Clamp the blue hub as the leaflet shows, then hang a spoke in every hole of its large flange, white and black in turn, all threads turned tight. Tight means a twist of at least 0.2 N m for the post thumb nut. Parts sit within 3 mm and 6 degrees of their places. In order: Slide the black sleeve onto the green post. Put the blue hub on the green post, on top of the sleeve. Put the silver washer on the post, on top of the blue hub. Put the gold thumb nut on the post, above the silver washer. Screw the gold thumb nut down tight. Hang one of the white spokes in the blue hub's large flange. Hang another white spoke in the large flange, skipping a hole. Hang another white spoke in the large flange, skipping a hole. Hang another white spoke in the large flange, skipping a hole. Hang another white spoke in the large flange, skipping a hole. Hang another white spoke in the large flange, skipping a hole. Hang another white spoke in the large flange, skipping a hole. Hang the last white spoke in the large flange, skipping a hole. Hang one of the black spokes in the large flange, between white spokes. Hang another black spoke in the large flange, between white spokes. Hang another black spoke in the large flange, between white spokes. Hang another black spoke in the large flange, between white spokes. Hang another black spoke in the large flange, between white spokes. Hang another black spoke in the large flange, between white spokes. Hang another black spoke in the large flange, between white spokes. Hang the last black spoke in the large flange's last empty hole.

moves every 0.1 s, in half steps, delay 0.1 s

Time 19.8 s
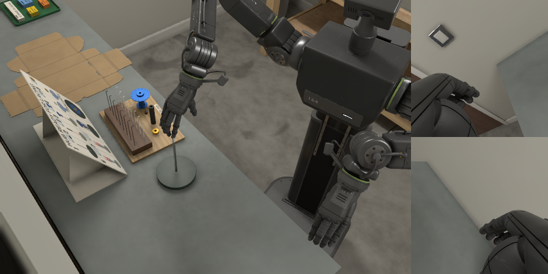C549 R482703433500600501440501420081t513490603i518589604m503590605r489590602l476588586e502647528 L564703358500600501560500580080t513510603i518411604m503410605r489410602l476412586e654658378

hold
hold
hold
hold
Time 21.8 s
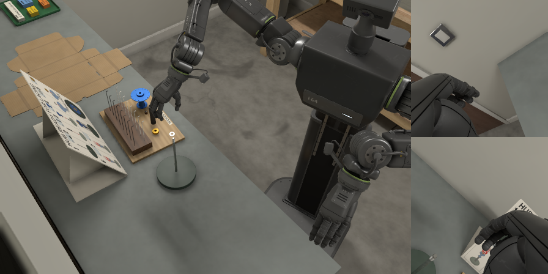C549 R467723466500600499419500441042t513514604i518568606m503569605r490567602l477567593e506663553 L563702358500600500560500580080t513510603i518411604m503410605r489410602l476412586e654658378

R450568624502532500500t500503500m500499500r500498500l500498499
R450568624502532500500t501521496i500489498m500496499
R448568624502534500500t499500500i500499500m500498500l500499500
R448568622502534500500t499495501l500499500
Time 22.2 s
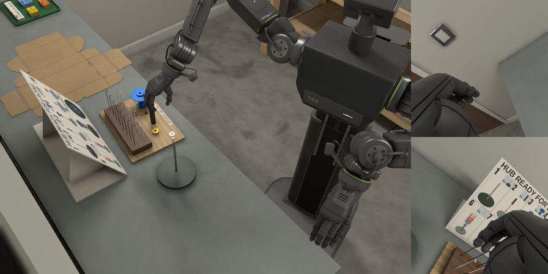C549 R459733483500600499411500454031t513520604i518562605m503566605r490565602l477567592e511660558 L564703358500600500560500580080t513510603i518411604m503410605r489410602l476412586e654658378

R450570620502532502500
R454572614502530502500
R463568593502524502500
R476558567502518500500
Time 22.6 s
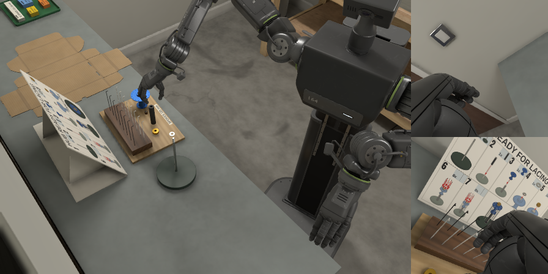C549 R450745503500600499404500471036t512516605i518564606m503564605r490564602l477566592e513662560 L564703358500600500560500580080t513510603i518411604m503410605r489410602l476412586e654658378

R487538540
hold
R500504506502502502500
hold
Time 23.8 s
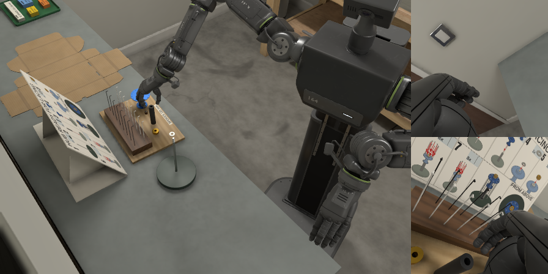C549 R446763512500600500402500479036t512515605i518564606m503564605r490564602l477566592e508673561 L564703358500600500560500580080t513510603i518411604m503410605r489410602l476412586e654658378

R504526500
hold
hold
Rt501504500i500496500m500497500r500497500l500497500
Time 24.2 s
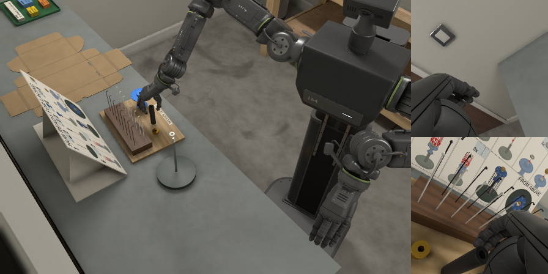C549 R446768512500600500402500479036t512515605i518564606m503564605r490564602l477566592e507675561 L564703358500600500560500580080t513510603i518411604m503410605r489410602l476412586e654658378

Rt501506500i500494500m500495500r500495500l500495500
Rt500506500i500494500m500495500r500495500l500495500
Rt500506500i500494500m500495500r500495500l500495500
Rt500505500i500494500m500495500r500495500l500495500
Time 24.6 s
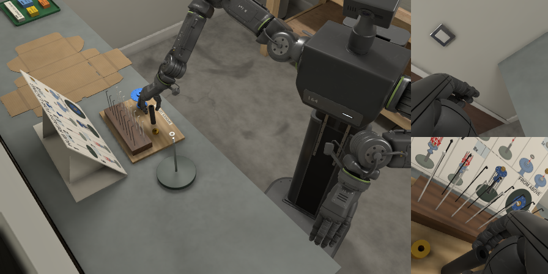C549 R446768512500600500402500479026t513520605i518559606m503560605r490560602l477562592e507675561 L564702358500600500560500580080t513510603i518411604m503410605r489410602l476412586e654658378

Rt500505500i500494500m500495500r500495500l500495500
Rt500506500i500494500m500495500r500495500l500495500
Rt500501500i500498500m500495500r500495500l500495500
Rt500500499i500499499m500495500r500494500l500495500
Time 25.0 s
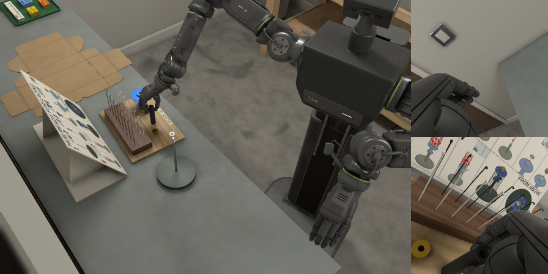C549 R446768512500600500402500479015t512525605i518553606m503553605r490553602l477555592e507675561 L564703358500600500560500580080t513510603i518411604m503410605r489410602l476412586e654658378

Rm500495500r500494500l500495500
Rm500494500r500494500l500495500
Rm500494500r500494500l500495500
Rm500494500r500495500l500495500
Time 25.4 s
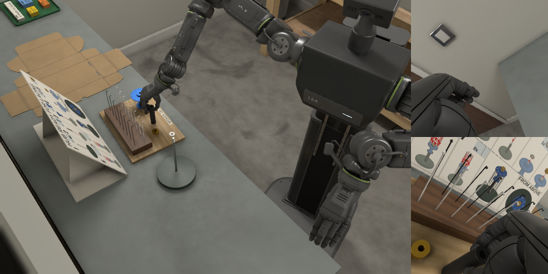C549 R446768512500600500402500479014t512524605i518553605m503547606r490547603l477549592e507675561 L564703358500600500560500580080t513510603i518411604m503410605r489410602l476412586e654658378

Rt501508498i500497499m500499498r500499500l500498500
Rt501514496i500494498m500499498
Rt501517495i499492498
Rt501511497
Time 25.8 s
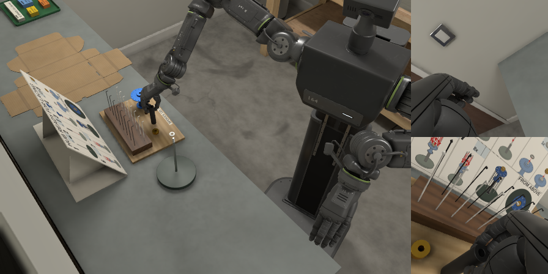C549 R446768512500600500402500479009t512527604i518553605m503545605r490544603l477545592e507675561 L564703358500600500560500580080t513510603i518411604m503410605r489410602l476412586e654658378

Rt501507498
hold
hold
Rt502508498
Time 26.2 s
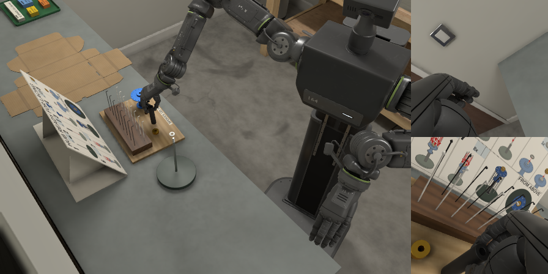C549 R446768512500600500402500479009t512527604i517553606m503544605r490544603l477546592e507675561 L564703358500600500560500580080t513510603i518411604m503410605r489410602l476412586e654658378

hold
R504496502
hold
hold
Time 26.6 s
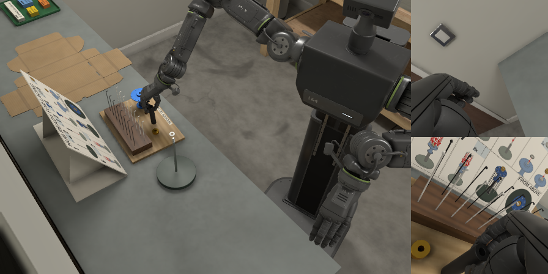C549 R446768512500600500402500479009t512527604i517553606m503544605r490544603l477546592e507675561 L564703358500600500560500580080t513510603i518411604m503410605r489410602l476412586e654658378

hold
R504484500
R504468498
R508448486500496500500
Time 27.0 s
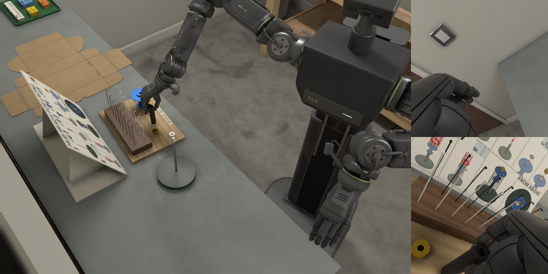C549 R446767512500600500402500479009t512527604i517553606m503544605r489544603l477546592e508674561 L563703358500600500560500580080t513510603i518411604m503410605r489410602l476412586e654658378

R517432471500492500500
R528420439500486500500
R539414409500478500500
R546410390500474500500t501510497i500490497m500501500
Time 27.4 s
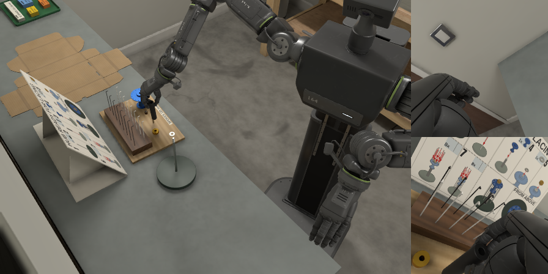C549 R449756506500600500403500474009t512527604i517553606m503544605r489544603l477546592e510668561 L564702358500600500560500580080t513510603i518411604m503410605r489410602l476412586e654658378

R548408384500472500500t501512496i500490496
R548408382500470500500t502513496i500489496m500499500
R548408382500470498500
R550408380498470498500t503513496i499488496m500498500r500499500l500499500
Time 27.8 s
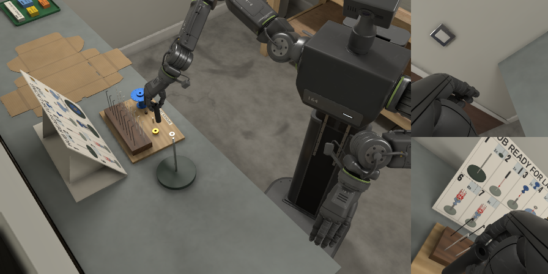C549 R455742489499600501408499461009t511528604i518553605m503545605r489544603l477546592e509667559 L564703358500600500560500580080t513510603i518411604m503410605r489410602l476412586e654658378

R548410384498472500500
R541426405498476500500
R530444429498482500500
R524458447498486500500e461572469
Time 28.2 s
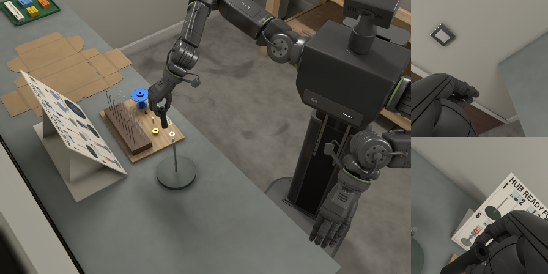C549 R463726468499600501416500445008t511528604i518553605m503544605r490543603l476545592e500677554 L564703358500600500560500580080t513510603i518411604m503410605r489410602l476412586e654658378

R520462455498488500500e465562467
R517464461498490500500t504512496e479502467
R520462457500490500500t504511497i499489497m501500500e491442466
R524458449498488500500t503508498i499490497m500501500e500406456
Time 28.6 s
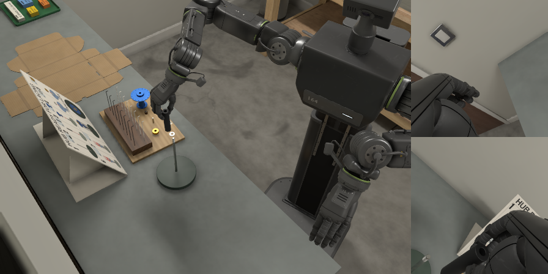C549 R466720460500600500420500440008t512528604i518553605m503544605r490543603l477545592e496679549 L563703358500600500560500580080t513510603i518411604m503410605r489410602l476412586e654658378

R524464453498488500500t503510497
Rt502512497i499488496m500499500
R508488488t503513496
Rt502510497i499489496m500499500
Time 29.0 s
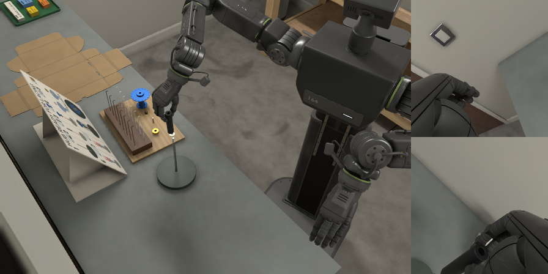C549 R469716453500600500423500436009t512527604i518553606m503544605r490543603l477545592e496670544 L564703358500600500560500580080t513510603i518411604m503410605r489410602l476412586e654658378

R502498502t502509498m500501500
hold
Ri499490497
Rt503510497i499491497
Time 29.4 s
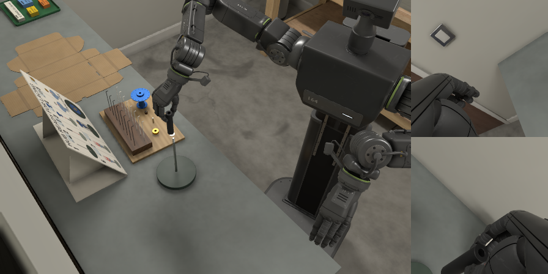C549 R469715453500600500424500435009t512527605i518552605m503545605r490543603l477545592e496670544 L564702358500600500560500580080t513510603i518411604m503410605r489410602l476412586e654658378

R506508502498500500500
R512522506496500500500
R514532508496500500500
R512534508496500500500
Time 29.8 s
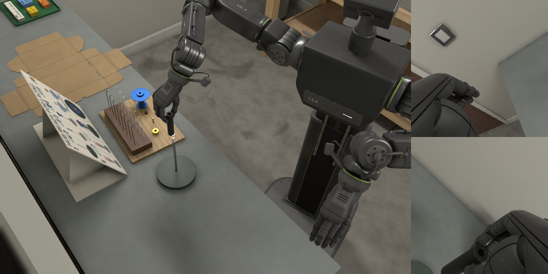C549 R470718453500600498424499435009t513527604i518553605m503545605r490543603l477545592e496673545 L564703358500600500560500580080t513510603i518411604m503410605r489410602l476412586e654658378

R510528506
R506520502498500500500
R504514502
R504510502
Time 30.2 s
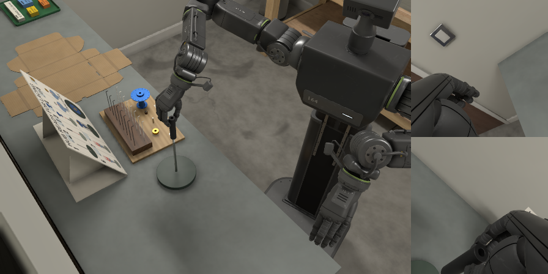C549 R471722454500600497424498436009t513527604i518553605m503545605r490543603l477545592e496677546 L564702358500600500560500580080t513510603i518411604m503410605r489410602l476412586e654658378

R504506502
R502502502
R502500502
hold
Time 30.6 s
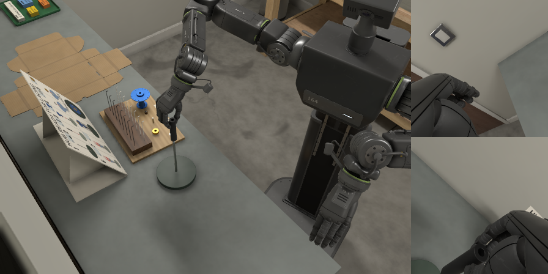C549 R471724454500600497424498435009t513527604i518553605m503545605r490543603l477545592e495678546 L564703358500600500560500580080t513510603i518411604m503410605r489410602l476412586e654658378

hold
R504514502498500500500
R502532504496500498500
R500548506486500490500
R500558506479500481500e505696518
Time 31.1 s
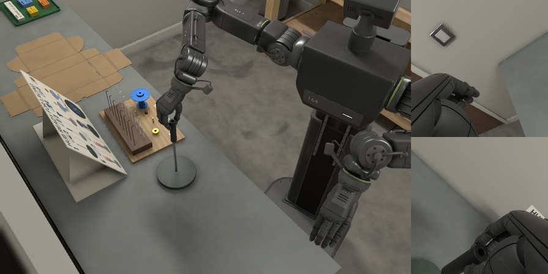C549 R471727454501600495424498435009t513527604i518553605m503545605r490543603l477545592e495685548 L564703358500600500560500580080t513510603i518411604m503410605r489410602l476412586e654658378

R500564504471498475500t501510497e524718513
R500568508467500473500t501512496i499489496
R500566508465500473500t502513496i499488496m500499500
R500566508465500473500t502514496
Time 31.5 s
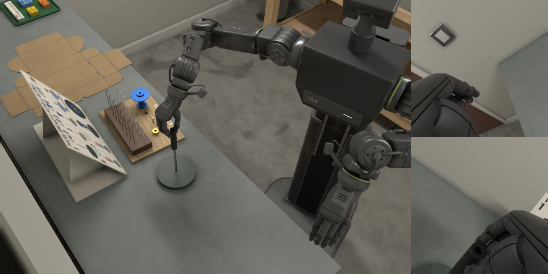C549 R471736454513597481424498435009t512527604i518553605m503545605r490543603l477545592e498712549 L563702358500600500560500580080t513510603i518411604m503410605r489410602l476412586e654658378

R500568506467500473500
R500572504471500475500
R502576502479500481500
R504580500
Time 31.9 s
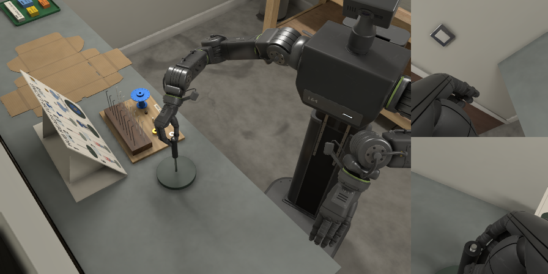C549 R470747454528589463424498436009t513527604i517553606m503545605r490543603l477545592e508730551 L564702358500600500560500580080t513510603i518411604m503410605r489410602l476412586e654658378

R506582498t502513496i500486495m500496499r500498500l500498500
R506578498
R506564498
R506544498t503509497i500489497m501497499
